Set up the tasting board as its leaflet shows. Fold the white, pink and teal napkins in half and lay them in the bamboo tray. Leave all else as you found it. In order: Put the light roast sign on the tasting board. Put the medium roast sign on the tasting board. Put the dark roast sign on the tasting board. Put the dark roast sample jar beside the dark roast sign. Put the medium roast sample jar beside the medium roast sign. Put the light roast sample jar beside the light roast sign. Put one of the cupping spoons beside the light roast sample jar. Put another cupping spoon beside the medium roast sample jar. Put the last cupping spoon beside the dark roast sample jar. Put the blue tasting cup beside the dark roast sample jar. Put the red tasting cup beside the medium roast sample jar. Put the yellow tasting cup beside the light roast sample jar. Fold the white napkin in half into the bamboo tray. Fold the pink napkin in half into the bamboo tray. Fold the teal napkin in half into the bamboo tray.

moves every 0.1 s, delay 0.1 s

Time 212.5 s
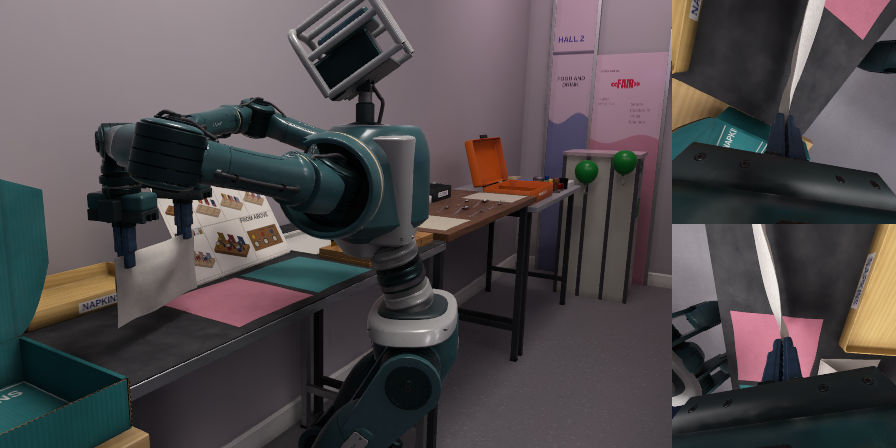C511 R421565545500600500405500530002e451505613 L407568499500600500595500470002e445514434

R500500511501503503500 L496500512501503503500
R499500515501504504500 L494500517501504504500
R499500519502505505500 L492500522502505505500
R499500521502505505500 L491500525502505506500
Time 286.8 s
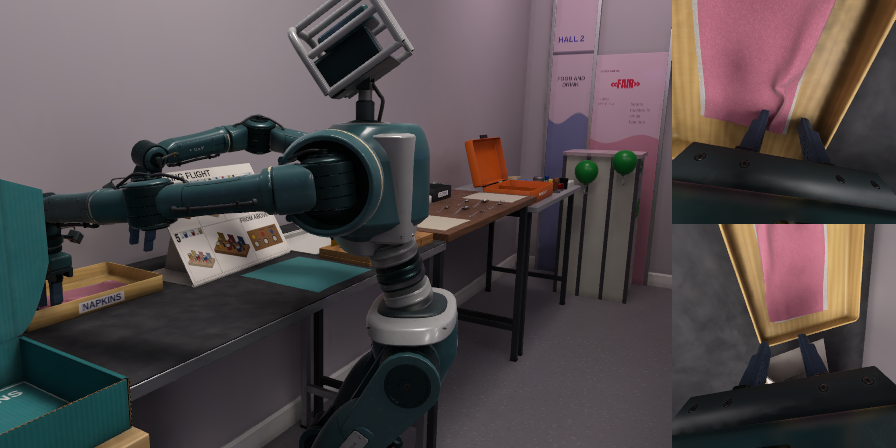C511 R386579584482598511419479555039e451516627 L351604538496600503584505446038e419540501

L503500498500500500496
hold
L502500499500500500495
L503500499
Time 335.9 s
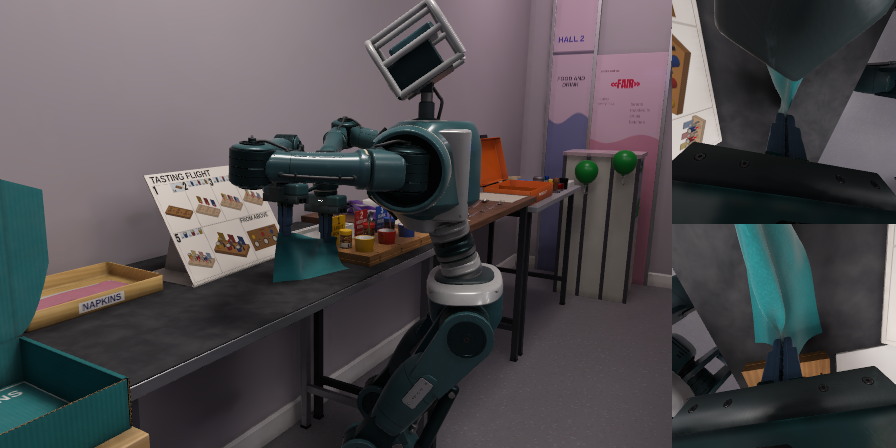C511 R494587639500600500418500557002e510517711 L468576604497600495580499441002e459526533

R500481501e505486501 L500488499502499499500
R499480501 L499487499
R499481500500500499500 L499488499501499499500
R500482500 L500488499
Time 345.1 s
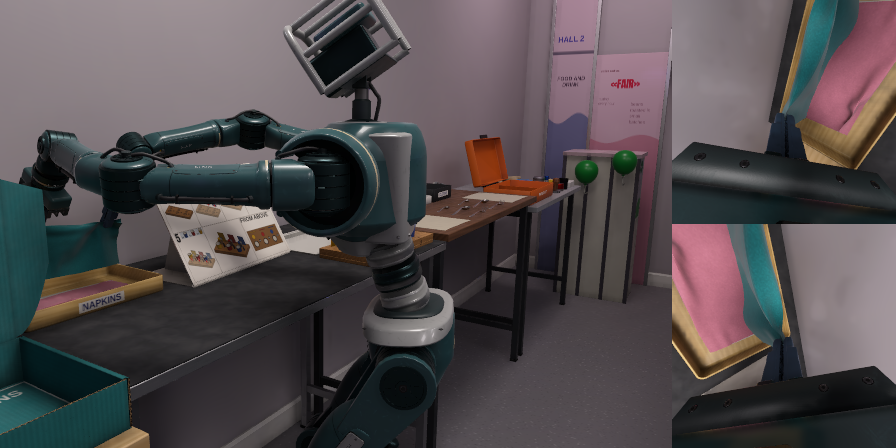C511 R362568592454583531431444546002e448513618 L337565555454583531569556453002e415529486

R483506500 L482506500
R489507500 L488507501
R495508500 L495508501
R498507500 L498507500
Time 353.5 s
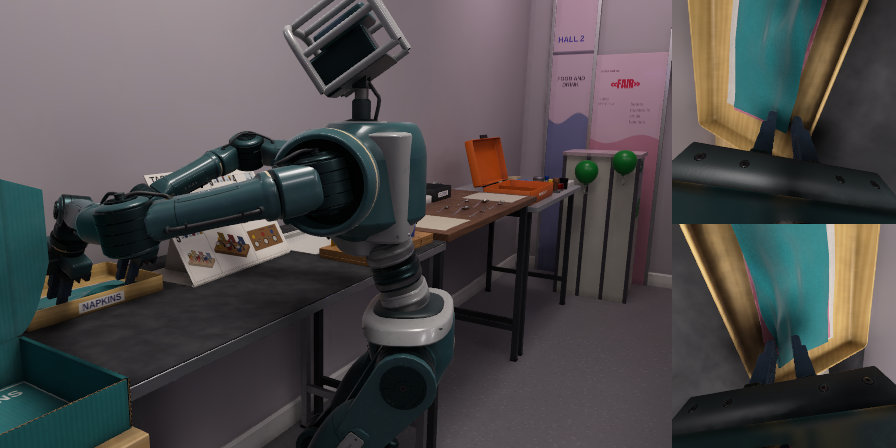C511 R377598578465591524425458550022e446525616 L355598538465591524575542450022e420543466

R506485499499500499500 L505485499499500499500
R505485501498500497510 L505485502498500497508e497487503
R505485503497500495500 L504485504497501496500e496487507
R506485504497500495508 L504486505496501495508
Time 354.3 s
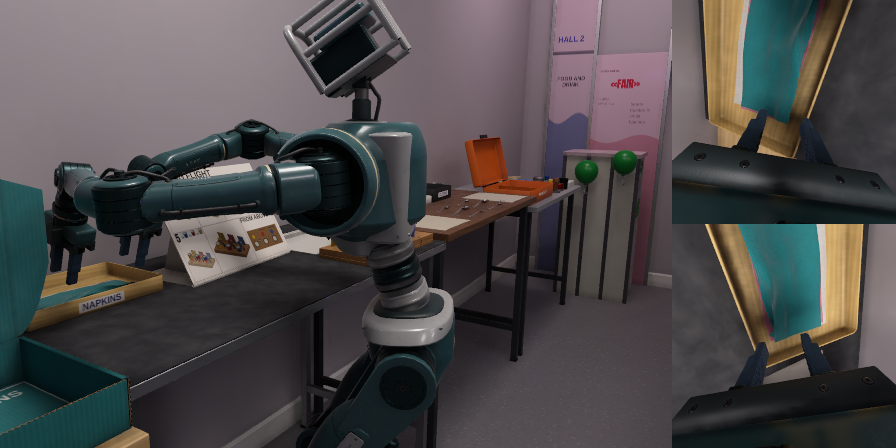C511 R382585579475595517421469554049e448518622 L359585540474595517579531447048e418535470

R504488505497500495500 L503488505497500495500
R503491503498500496500 L502491504498500497500
R502494502 L501494502498500498500
R501496502499500499500 L501496502
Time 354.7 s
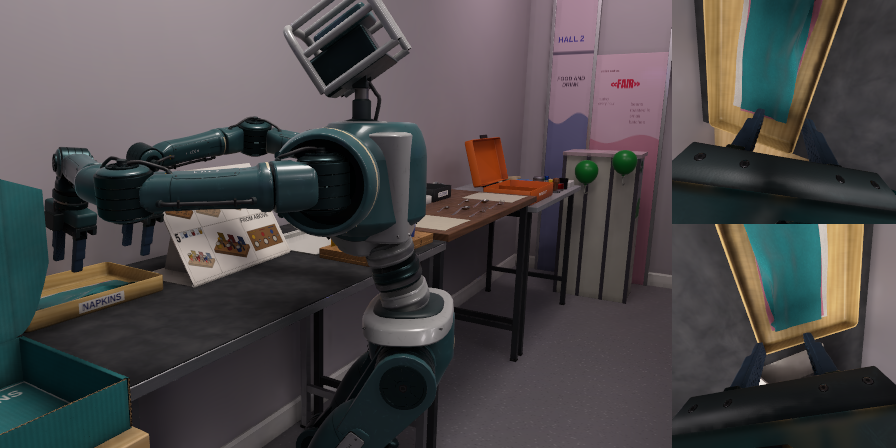C511 R384580581481597513419478555054e449517625 L361579542481597513581523445053e416532476

R501498501499500499500
hold
hold
hold
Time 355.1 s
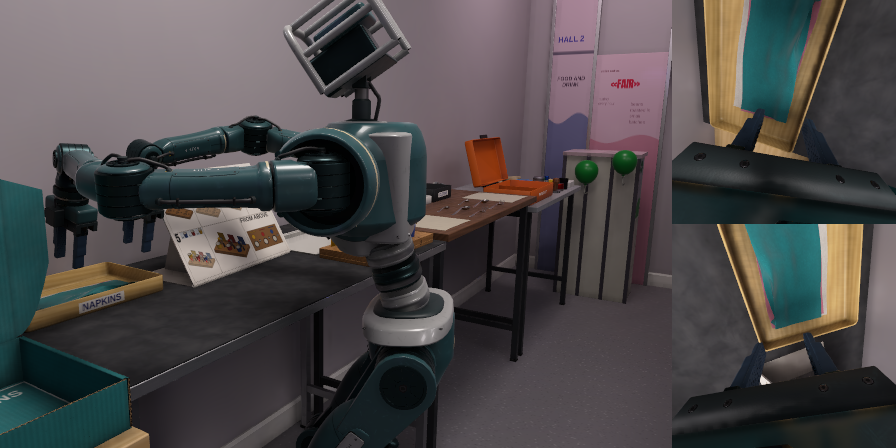C511 R384578582483598512419479555054e450516625 L361578543482598512581521445053e416531477

R502500500 L500500500500502499500
R504500499500500499503 L501500501499503499500
R508499499 L501500502499505499500
R512499498499500499504 L501499503498507499500
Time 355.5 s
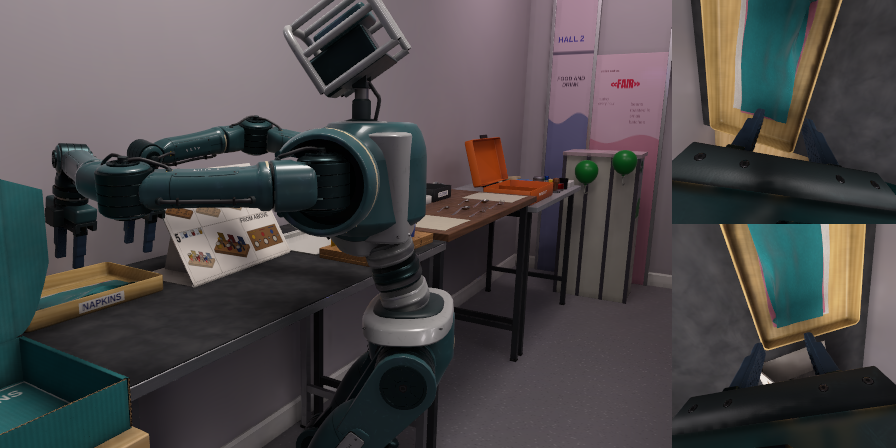C511 R386578581483598512419480555057e450516625 L361578543484598511579520442053e416531478

R516498497499500498500 L502499504497510498500
R519497497499500498500 L503500506497512497500
R521497496498500498500 L503500505497513497500
R522498496498500497505 L503499505497513498500
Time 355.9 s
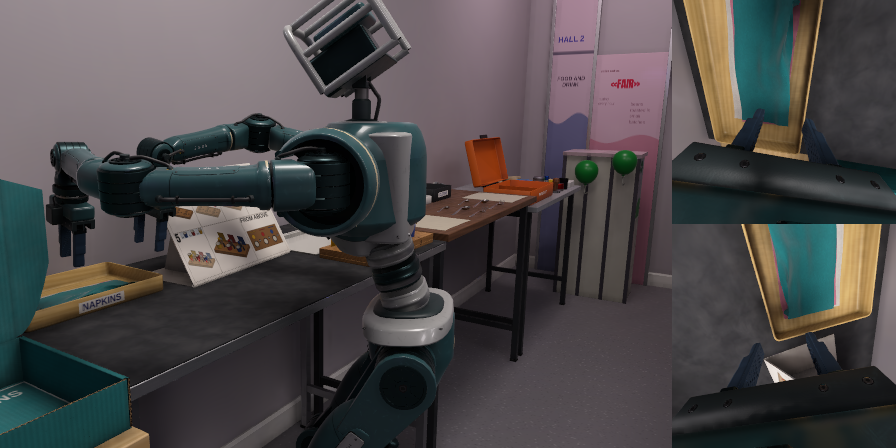C511 R393577580485598510419482555059e451515629 L362578545489599510570515430053e416530482

R522498496499500497500 L503499506497513498500
R522497496499500498500 L503499506496513498500
R522497496499500498500 L502499505496513498500
R521498497499501497504 L502499505497513497500
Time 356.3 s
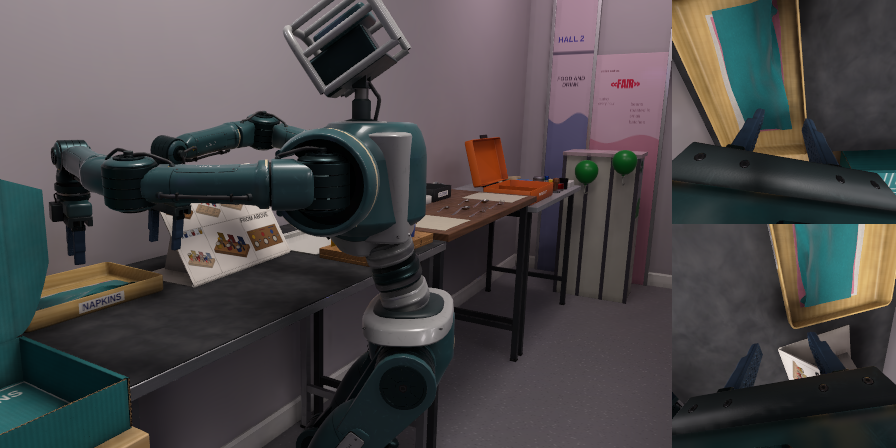C511 R403576578488599508418486556064e453513633 L363578548494600506554508416053e415529487

R521498498498500497500 L502500505497513497500
R521497499498500497503 L503500506497513498500
R522497500 L503500507497514498500
R522497500499500498504 L503501506497513498500
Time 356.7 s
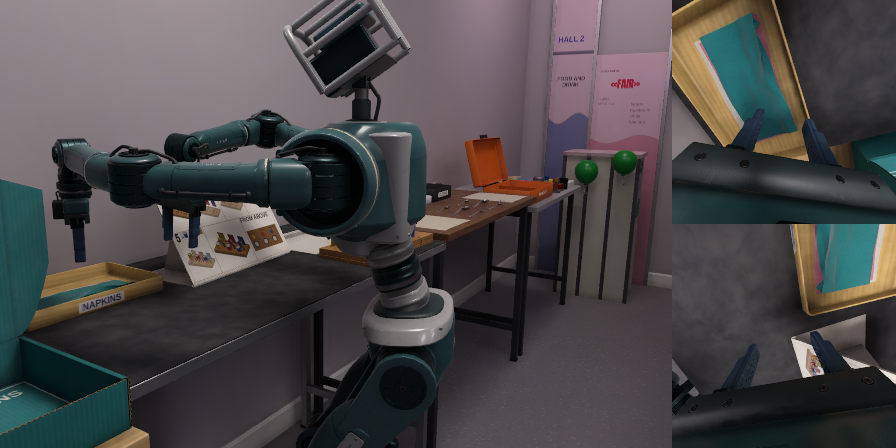C511 R412575577492600505418491556071e456513637 L365578550499600502536502407053e416529493

R521497501499500498500 L503502508498513499500
R521498502499500498503 L503503509499514500500
R521498503499500498500 L503503509500514500500
R522497504499500498503 L503504510500514500500
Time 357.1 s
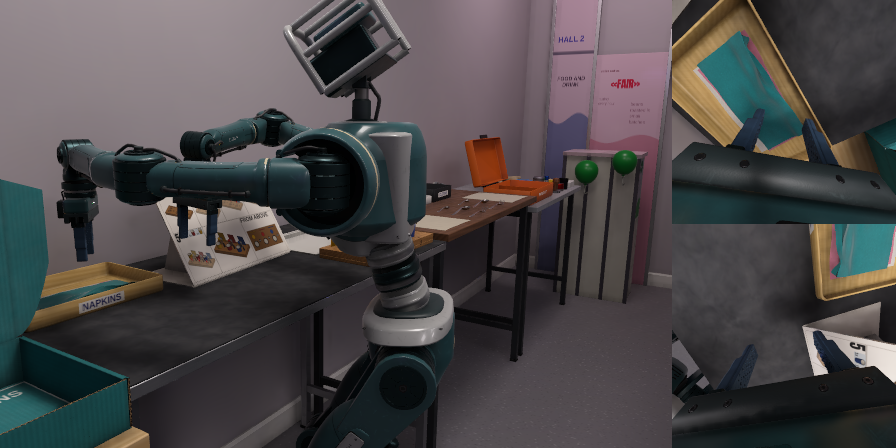C511 R421574578494600504418493556078e459512641 L366578553501600499516499401053e416528498

R521497505499500498500 L504504511500514500500
R521497505499501498504e509495510 L504504511500514500500
R521497504499500498500 L503504510500514501500
R522497505499500498503 L503504510500514501500
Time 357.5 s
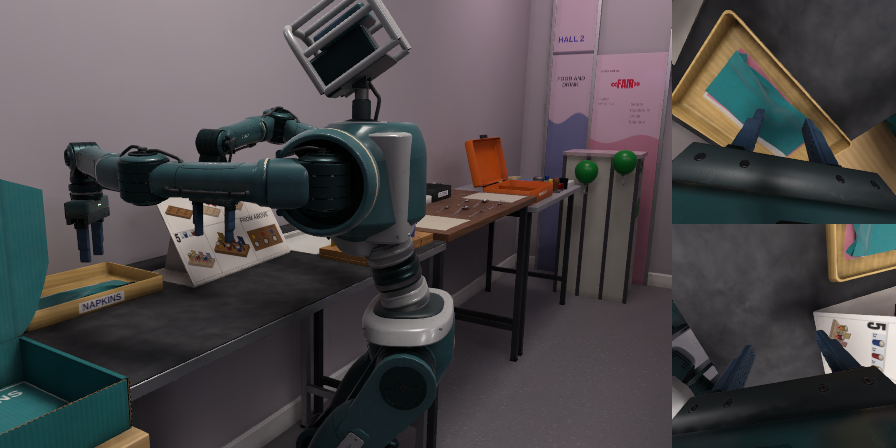C511 R431573579497600502418496557085e462510646 L368580558501600499494499400053e416529502

R521497506499500498500 L504503510500514500500
R520497506499500498504 L504504511500514500500
R520498507499500498500 L504504511500514500500
R520498507500500499505 L503504510501513500500
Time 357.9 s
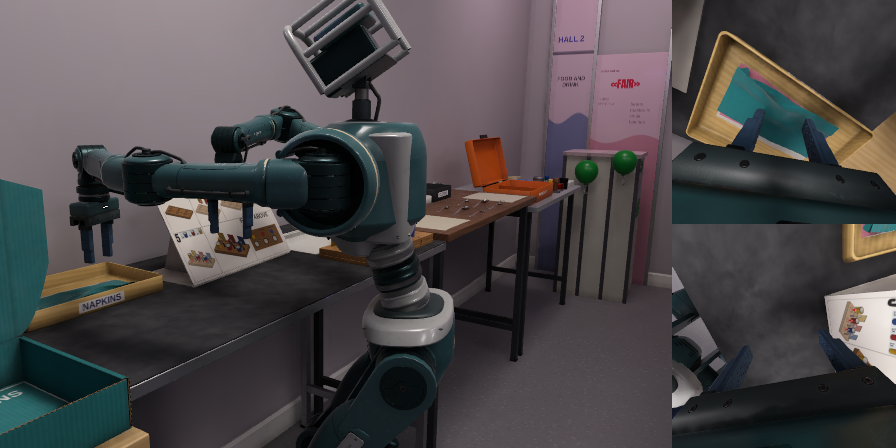C511 R440571582499600501418499557092e467510651 L369582563500600499473499404053e417530505

R520497508500500499500 L503503510501513500500
R520497509500500499504 L503503510500514500500
R519498510 L504505510500514500500
R518498510500500500505 L504507510500514500500
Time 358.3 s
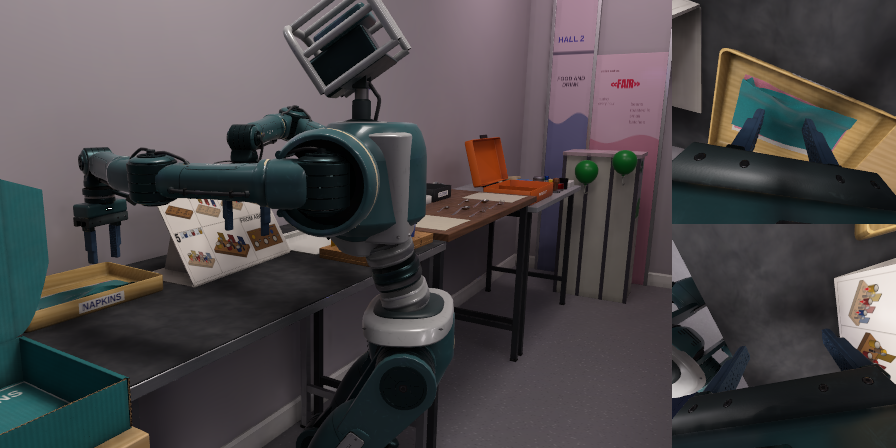C511 R449570585500600500418500557101e472509656 L371583567500600500453500412053e418530509

R518497509 L503509509500513500500
R517497509500500500503 L503512508500511500500
R515498508 L502515505500508500500
R512499507 L501516503500505500500
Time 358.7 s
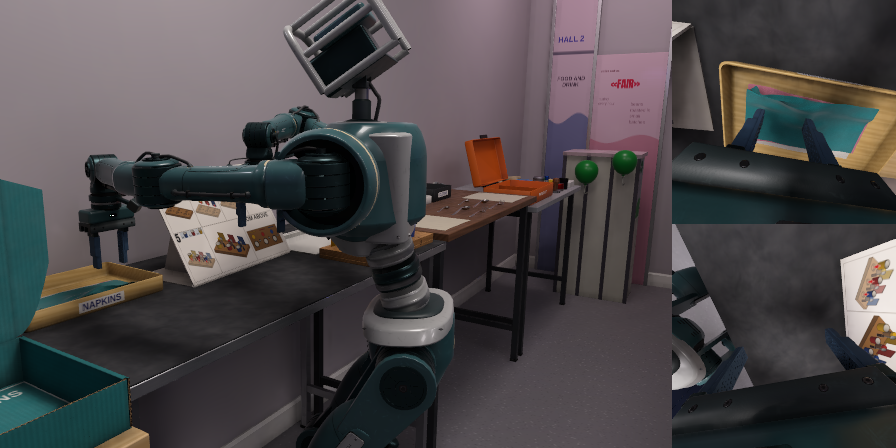C511 R457569589500600500418500557109e478509660 L372588571500600500438500422053e419532512

R508499505 L501513502
R505499503 L500509501500501500500
hold
L500501500
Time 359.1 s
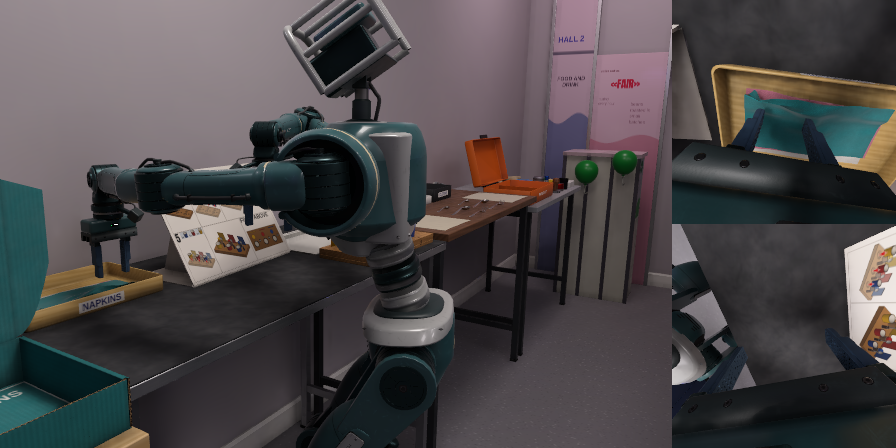C511 R460569591500600500418500557109e481510663 L372593571501600499435500424053e420535514

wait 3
L500501500
L500503500
L500505500
L500506500500500501500
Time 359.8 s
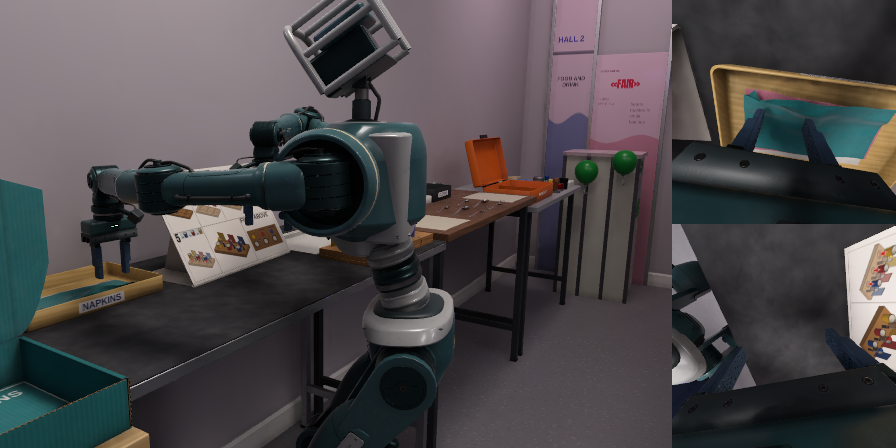C511 R460569591500600500418500557109e481510663 L372594571500600499435500424053e420536514

L501507499
L501508499501500500500
L501508499501499500500
L502507499
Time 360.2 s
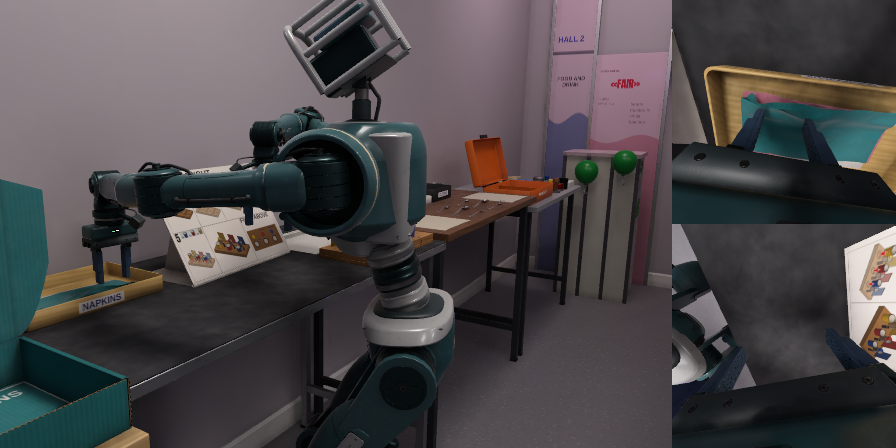C511 R460569591500600500418500557109e481510663 L373597571500600500435500424053e420537513

L503507499500498500500
L503507498
L503508498500498500500
L502508498500498500500
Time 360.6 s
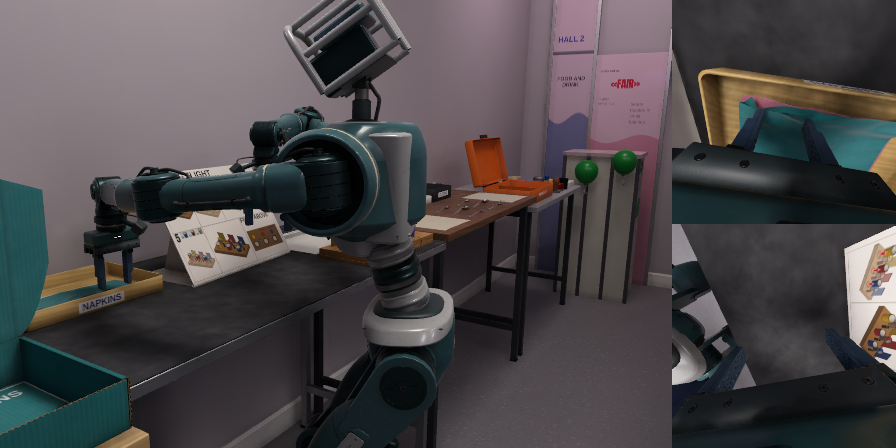C511 R460569591500600500418500557109e481510663 L374600571500600500437500422053e419539511

L502507499500498500500
L502505499
L502504499
L501503499
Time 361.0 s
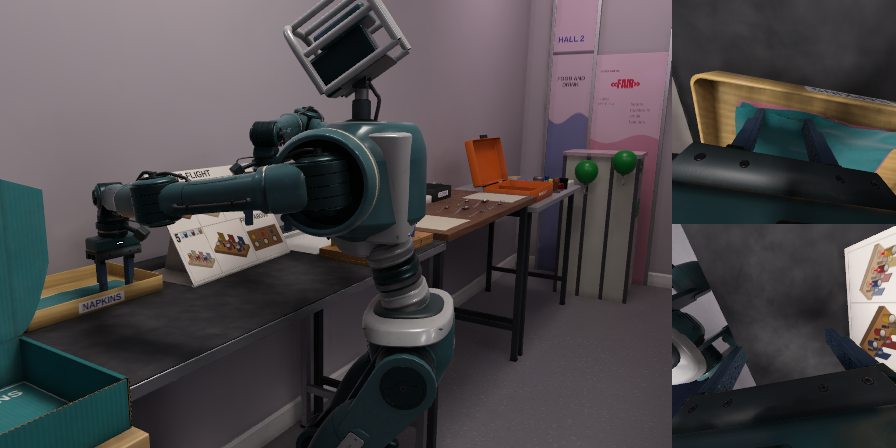C511 R460569591500600500418500557109e481510663 L375603570499600500439500421053e419540509

L500503500
hold
hold
hold
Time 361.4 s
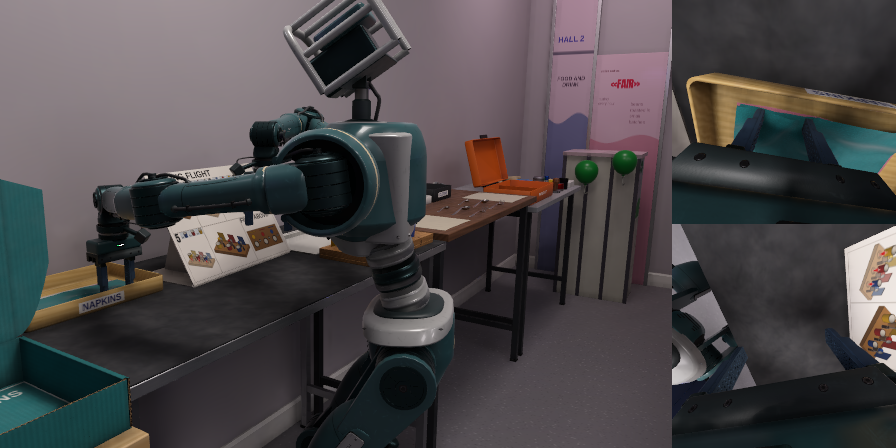C511 R460569591500600500418500557109e481510663 L375604570499600500439500421053e419541509

L500501500
hold
L500502500
L500502500
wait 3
L500500500
L500497500
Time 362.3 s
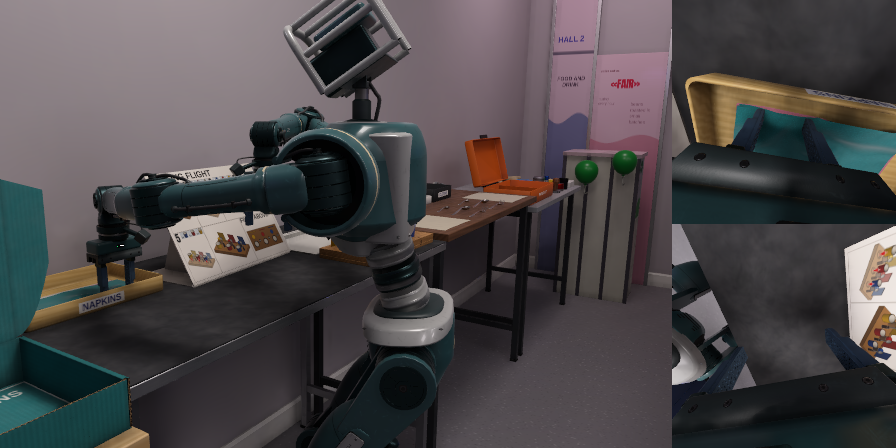C511 R460569591500600500418500557109e481510663 L375604570499600500439500421053e419541509

L500493499
L500488499
L500483500
L500480500500500500505
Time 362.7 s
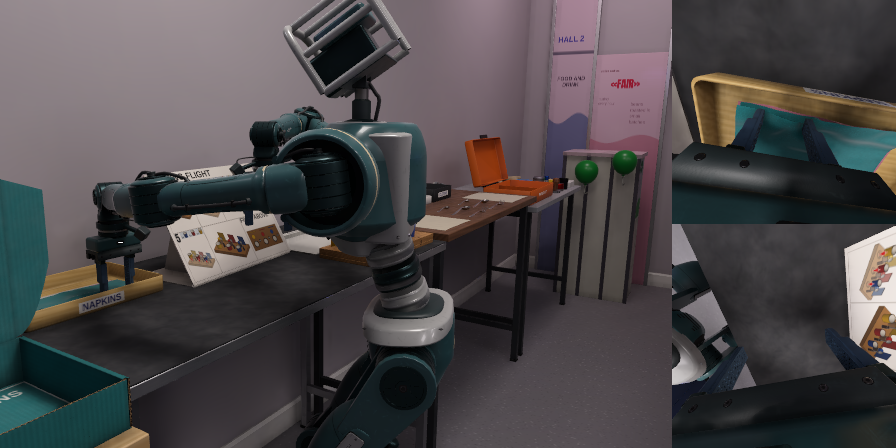C511 R460569591500600500418500557109e481510663 L375602570499600500439500421053e419540509

L499479498
L498479497500500500509
L498478497
L498478496500500500508
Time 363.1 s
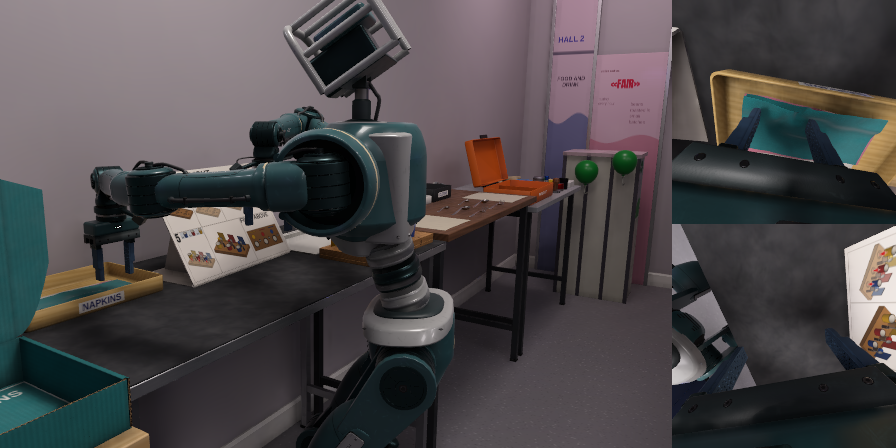C511 R460569591500600500418500557109e481510663 L374592569499600500439500421067e418535507

L497479495
L497479495499500499508
L497479495
L497481496500500500506
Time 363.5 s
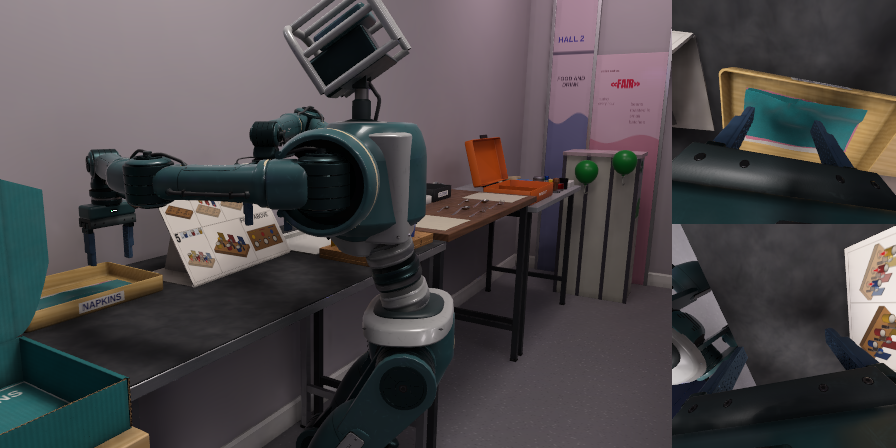C511 R460569591500600500418500557109e481510663 L373583567500600500439500421083e417530506

L497483496
L498486497
L499491498
L500495499
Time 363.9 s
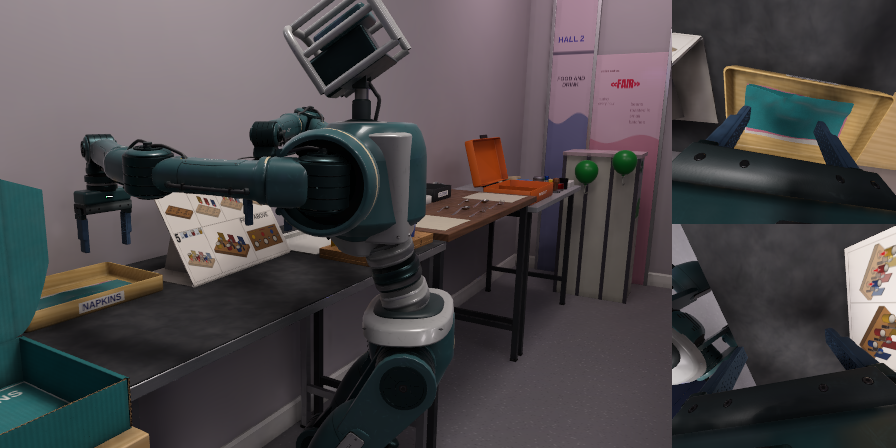C511 R460569591500600500418500557109e481510663 L372575565500600500439500421089e417527506

hold
hold
hold
L502499499500500500503
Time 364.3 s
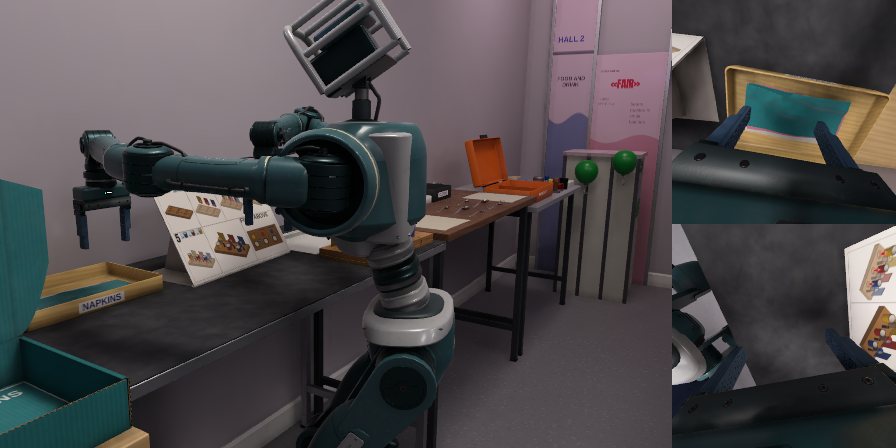C511 R460569591500600500418500557109e481510663 L372574565500600500439500421089e417526505

L505497497500500500508
L510494494
L514492492500500500508
L520489490
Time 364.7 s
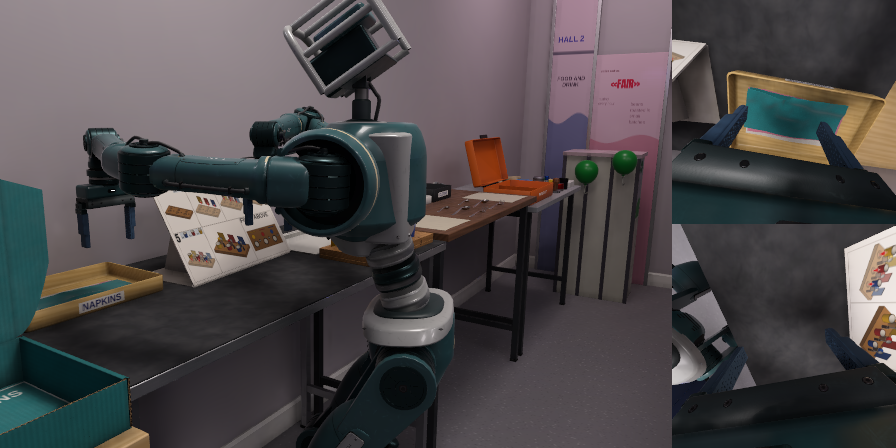C511 R460569591500600500418500557109e481510663 L375572563500600500439500421101e417525502

L524487488500500500505
L527488487
L528491487
L529493487
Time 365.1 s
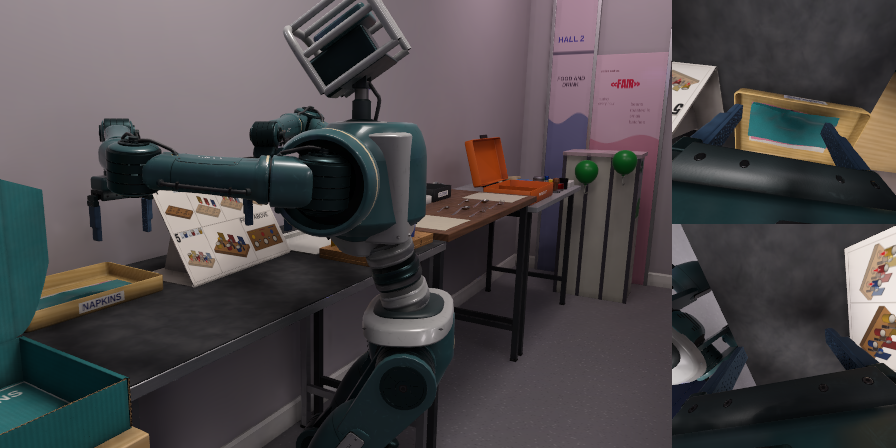C511 R460569591500600500418500557109e481510663 L386567558499600500439500421110e416524491

L530495487
L531497487
L531497487
L530498488
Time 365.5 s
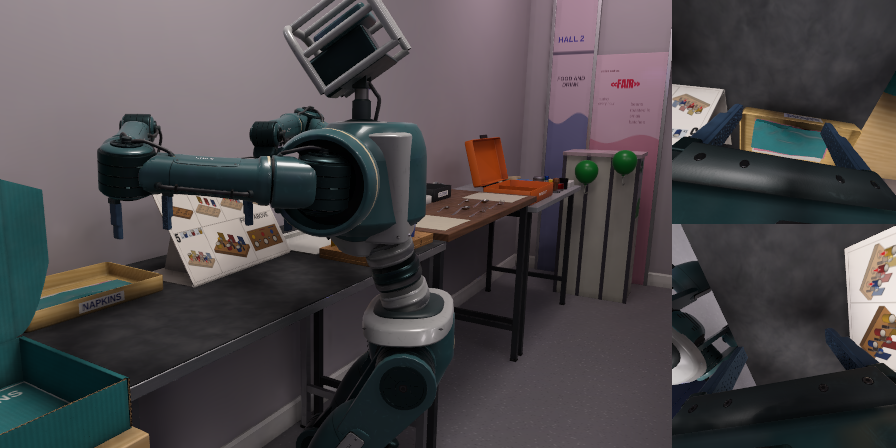C511 R460569591500600500418500557109e481510663 L399565552499600501439500421110e416524481

L528498489
L525498490
L520498492
L513499494
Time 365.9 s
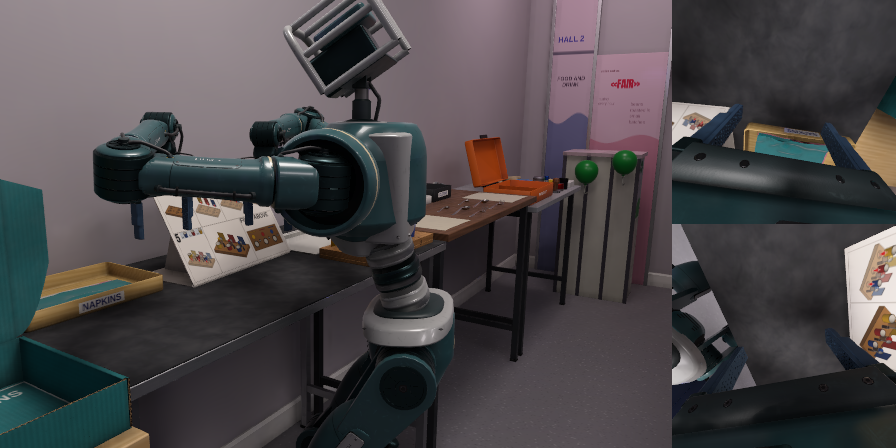C511 R460569591500600500418500557109e481510663 L411564548499600501439500421110e417524474

L507500497
L504500499
hold
hold
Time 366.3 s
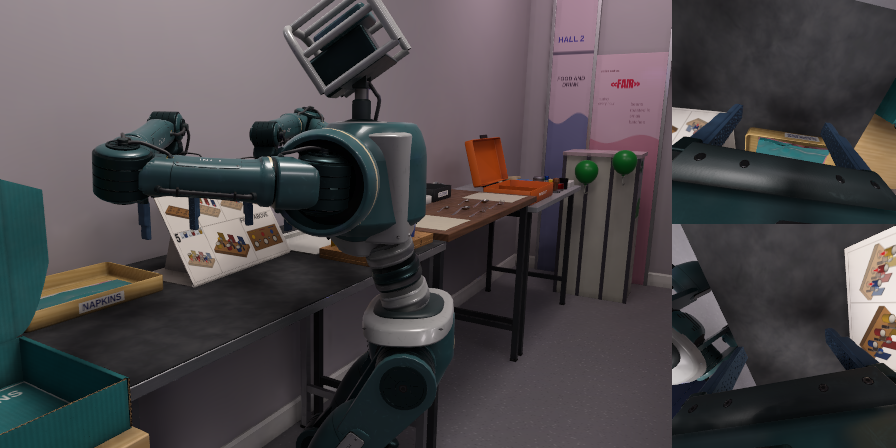C511 R460569591500600500418500557109e481510663 L414564546499600501439500421110e417524473

hold
hold
hold
hold
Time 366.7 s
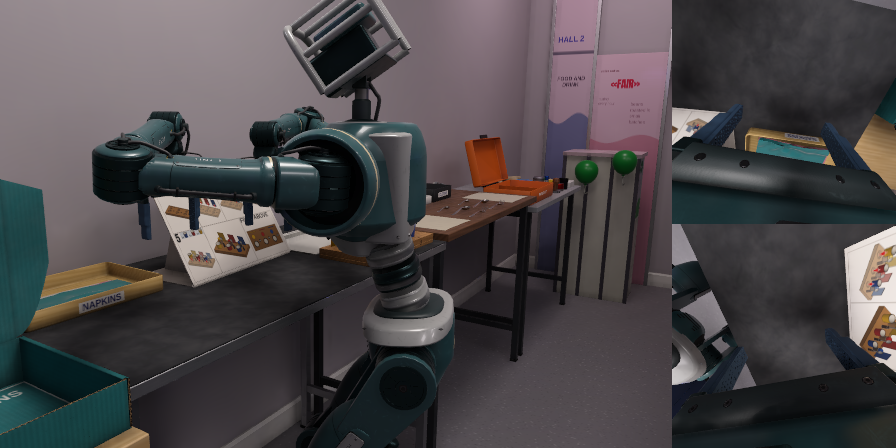C511 R460569591500600500418500557109e481510663 L414564546499600501439500421110e417524473

hold
hold
hold
hold
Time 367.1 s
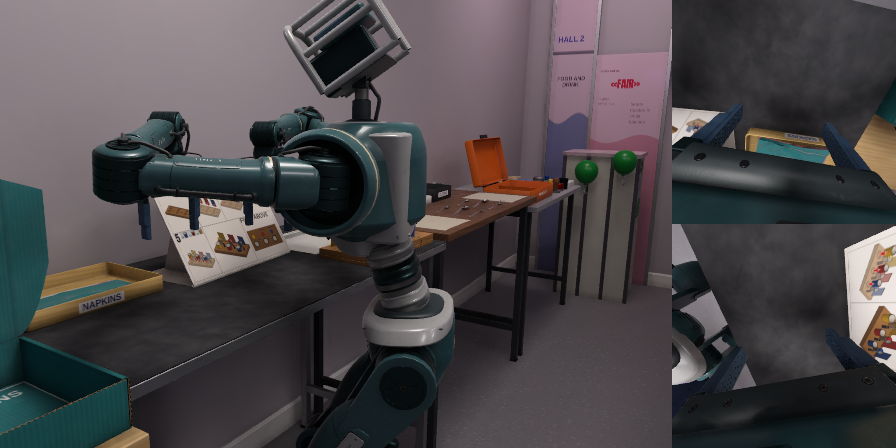C511 R460569591500600500418500557109e481510663 L414564546499600501439500421110e417524473

done
